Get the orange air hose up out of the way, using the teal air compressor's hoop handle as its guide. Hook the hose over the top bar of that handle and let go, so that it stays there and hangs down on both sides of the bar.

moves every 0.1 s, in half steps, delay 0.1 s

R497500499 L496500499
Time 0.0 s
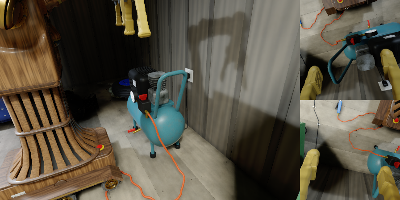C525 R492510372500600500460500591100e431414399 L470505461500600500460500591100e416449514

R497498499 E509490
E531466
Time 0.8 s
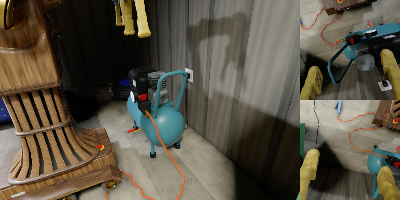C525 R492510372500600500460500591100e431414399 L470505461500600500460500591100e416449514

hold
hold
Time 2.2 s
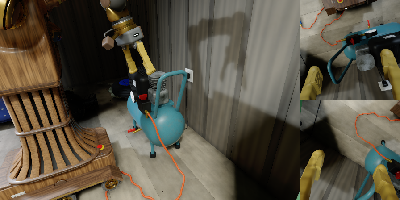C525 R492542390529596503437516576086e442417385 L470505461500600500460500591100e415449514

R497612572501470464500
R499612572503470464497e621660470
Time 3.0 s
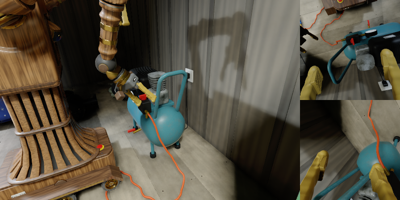C525 R492579413559579518426544552073e473462378 L470505461500600500460500591100e415449514

R493618574501466464500
R491618574501466466497
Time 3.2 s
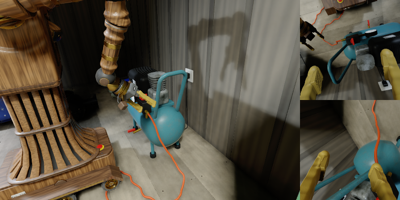C525 R492589418565572524427551545070e476475384 L470505461500600500460500591100e415449514

R491618574501466466500
R491614574501468466500
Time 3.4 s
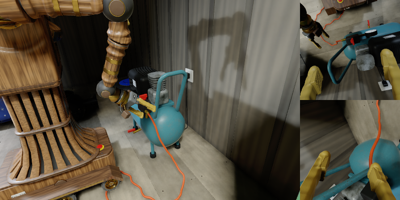C525 R492598424569566529428558538067e475488390 L470505461500600500460500591100e415449514

R489602566501470470500
R489584556501476474500e453616535
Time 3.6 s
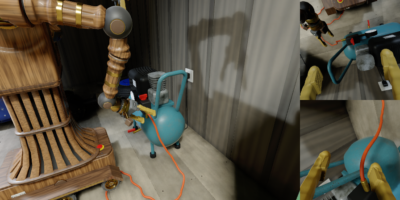C525 R492607430572559536431565532067e473500396 L470505461500600500460500591100e415449514

R491554536500484484500e466578519
hold
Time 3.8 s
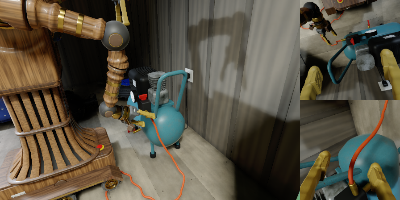C525 R491614434574554540433569528067e469510400 L470505461500600500460500591100e415449514

hold
R498502502
